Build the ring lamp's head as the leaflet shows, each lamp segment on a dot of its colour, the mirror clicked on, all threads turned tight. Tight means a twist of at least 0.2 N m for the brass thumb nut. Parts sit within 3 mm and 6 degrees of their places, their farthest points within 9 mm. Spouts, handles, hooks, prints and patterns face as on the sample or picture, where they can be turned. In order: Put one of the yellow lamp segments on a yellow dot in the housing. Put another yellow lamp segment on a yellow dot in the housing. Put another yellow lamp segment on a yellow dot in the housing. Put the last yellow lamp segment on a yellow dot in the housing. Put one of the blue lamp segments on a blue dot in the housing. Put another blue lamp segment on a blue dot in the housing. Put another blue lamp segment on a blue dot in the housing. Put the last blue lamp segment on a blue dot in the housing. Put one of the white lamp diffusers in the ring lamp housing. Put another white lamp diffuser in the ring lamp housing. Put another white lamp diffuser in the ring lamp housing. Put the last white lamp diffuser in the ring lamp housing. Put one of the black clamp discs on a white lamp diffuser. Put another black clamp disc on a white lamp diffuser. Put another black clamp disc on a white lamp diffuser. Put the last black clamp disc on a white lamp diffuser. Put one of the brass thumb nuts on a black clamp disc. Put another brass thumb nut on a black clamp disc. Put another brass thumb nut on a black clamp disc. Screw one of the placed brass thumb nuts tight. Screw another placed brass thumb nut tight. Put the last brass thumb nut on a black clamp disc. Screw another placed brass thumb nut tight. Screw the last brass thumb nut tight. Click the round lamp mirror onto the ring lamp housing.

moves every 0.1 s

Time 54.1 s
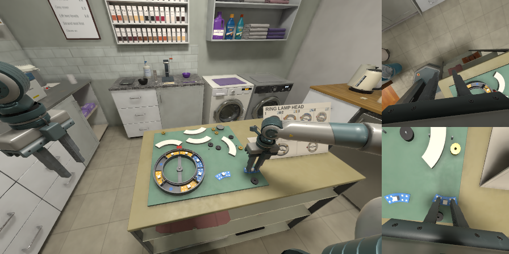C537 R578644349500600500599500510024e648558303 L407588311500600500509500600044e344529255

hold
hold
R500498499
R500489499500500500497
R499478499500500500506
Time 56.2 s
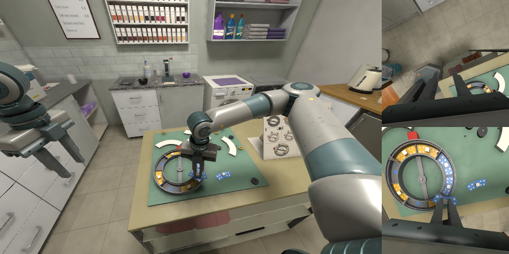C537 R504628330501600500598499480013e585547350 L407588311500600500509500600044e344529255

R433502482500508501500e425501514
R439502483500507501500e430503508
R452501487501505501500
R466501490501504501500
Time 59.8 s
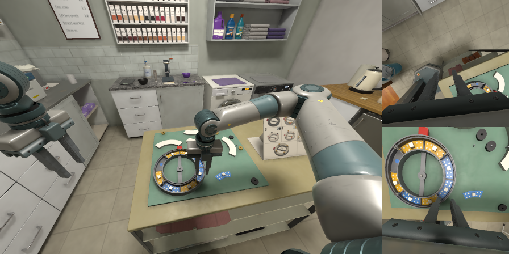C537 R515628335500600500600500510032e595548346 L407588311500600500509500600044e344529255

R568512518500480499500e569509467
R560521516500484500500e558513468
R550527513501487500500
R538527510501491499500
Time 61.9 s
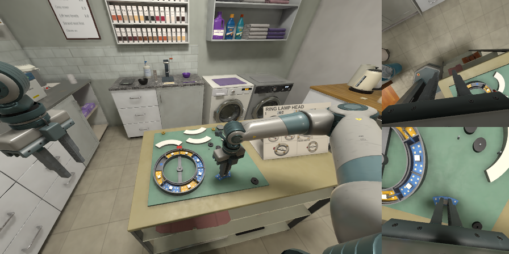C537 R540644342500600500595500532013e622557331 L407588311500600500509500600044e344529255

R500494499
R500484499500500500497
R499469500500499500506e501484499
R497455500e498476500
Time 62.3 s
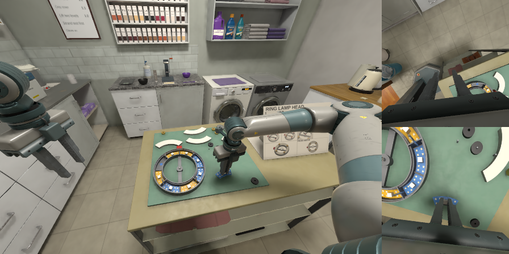C537 R540637342500600500595500533013e622555331 L407588311500600500509500600044e344529255

R484453502500494500500e488474508
R464461506500488500500e467476522
R445477510500482500500
R431490513500478500500
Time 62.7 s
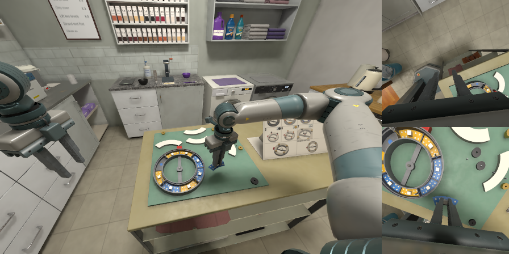C537 R527626345500600500589500546013e614547337 L407588311500600500509500600044e344530255

R426499513500476500500
R424502513500475500500
R424503513501475501500e424501527
R424503513501475501500
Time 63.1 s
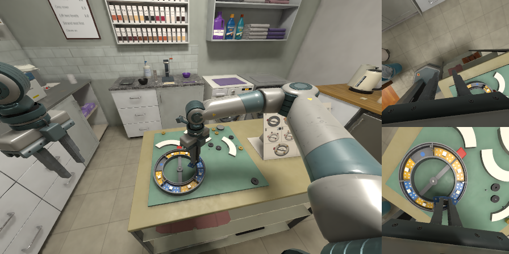C537 R501627349501600499571500570013e588547349 L407588311500600500509500600044e344530255

R424503513501475501500
R424504513501475501500
R426504513501475502500
R431503513501476502500
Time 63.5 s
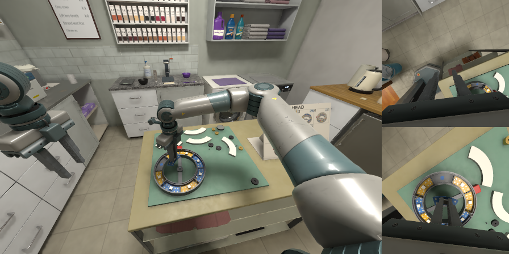C537 R475628354501600499547500588013e562549353 L407589311500600500509500600044e344530255

R442502511501480501500
R457501509501485501500
R473500506501491501500
R487500503
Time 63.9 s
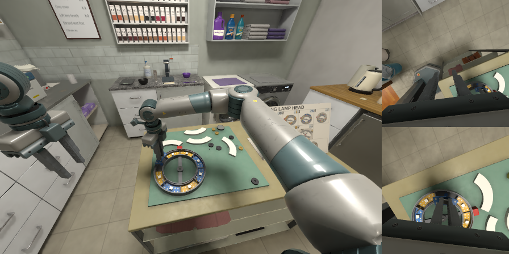C537 R461629357501600500532500595013e545551353 L407589311500600500509500600044e345530255

hold
hold
hold
hold
R502507500
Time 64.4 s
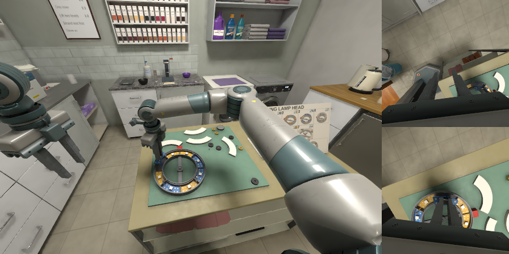C537 R460629357500600500531500595013e544551353 L407589311500600500509500600044e344530255

R502515500
R503522500e497511500
R502523500
R502521500
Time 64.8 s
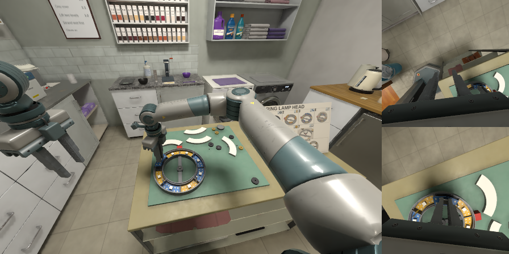C537 R460634357500600500531500595013e544553353 L407587311500600500509500600044e345529255

R501518500
R501516499
R501514499
R502509499
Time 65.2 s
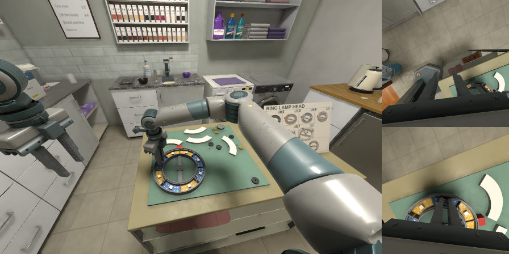C537 R460640357500600500531500595013e543556353 L407587311500600500509500600044e345529255

hold
R501500500
hold
hold
R501498499500499500511
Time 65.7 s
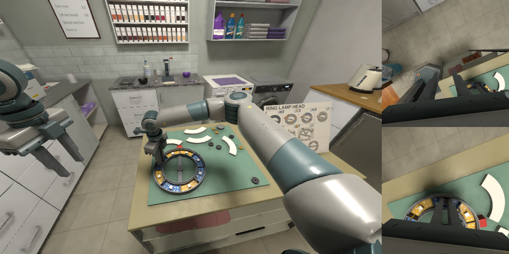C537 R460641358500600500531500595013e543557353 L407587311500600500509500600044e345529255

R501496499
R501489499
R501480500
R502468502
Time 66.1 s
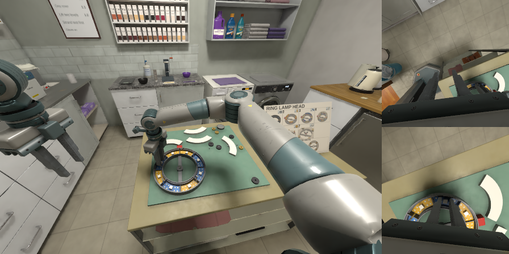C537 R460638358500600500530500595024e544555353 L407587311500600500509500600044e345529255

R502460507500498500500
R504464524500491500500
R506475541500484500500
R508489556500479500500
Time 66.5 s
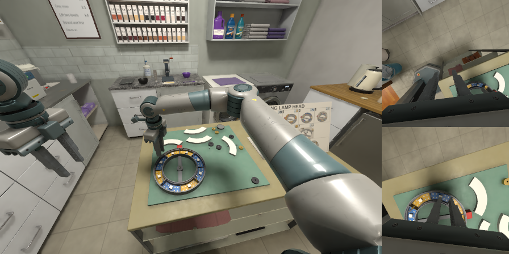C537 R461627365500600500522500598024e545549353 L407587311500600500509500600044e345529255

R508499563500477500534
R508508562500478500500
R508515558500480500500
R508523549501484500500
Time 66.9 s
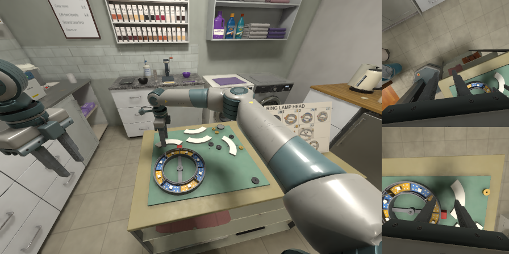C537 R463628386500600499496501600058e541553353 L407587311500600500509500600044e345529254

R506527541501488501500
R505526530502492501500
R504520521501495500500
R503512511
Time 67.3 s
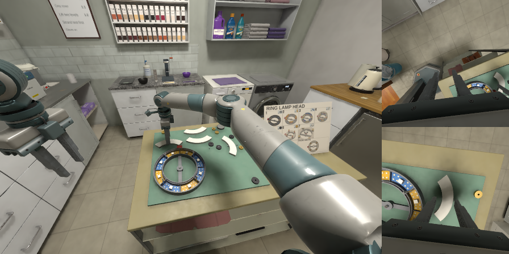C537 R465637398500600499484501599058e536559352 L407587311500600500509500600044e345529254

R502505504501499500500
R501500501
hold
hold
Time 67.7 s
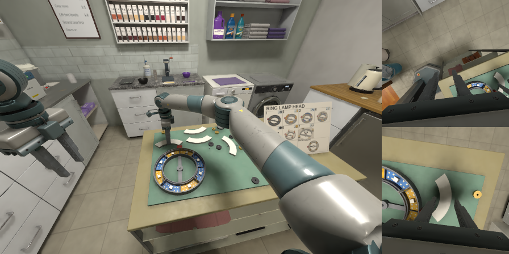C537 R465638399500600500483500599058e535560352 L407587311500600500509500600044e345529254

R501499499
R501502499
R501506499
R501509499
R501510499
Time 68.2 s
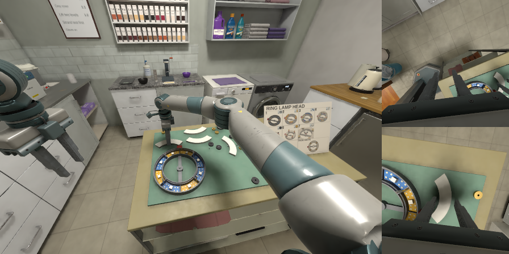C537 R465641399500600500484500599058e535561352 L407587311500600500509500600044e345529254

R501508498
R501504498
hold
hold
R501499499500500500477
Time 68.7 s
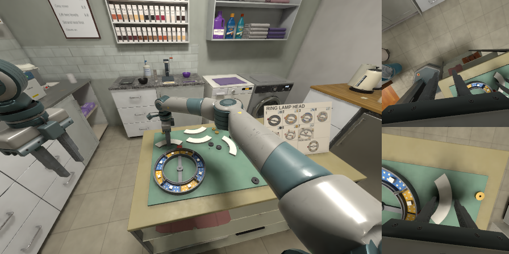C537 R465642399500600500484500599058e535562352 L407587311500600500509500600044e345529254

hold
hold
hold
R501495499
R501487499500500500495
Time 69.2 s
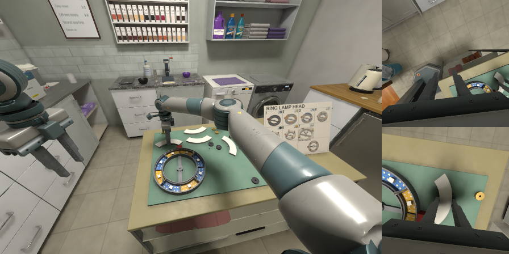C537 R465642399500600500484500599039e535562352 L407587311500600500509500600044e345529254

R501475499
R502464498
R507458493500501500500
R515458484500502500500
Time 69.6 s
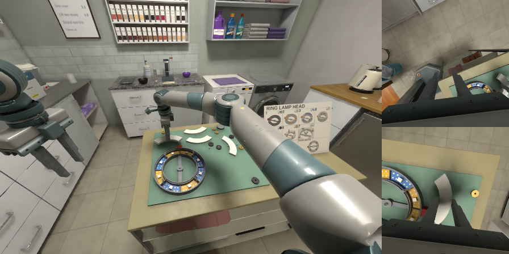C537 R465632399500600500484500599039e536556352 L407587311500600500509500600044e345529254

R525469472500503500500
R533485461500504500500
R537498456499504500500e551491503
R536505456499504500500e548498501
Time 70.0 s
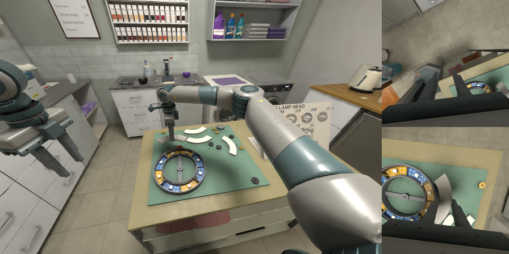C537 R474625388500600501488499599039e553550354 L407587311500600500509500600044e344529254

R530506463498504500500e539499499
R523505472
R515503482499502500500
hold
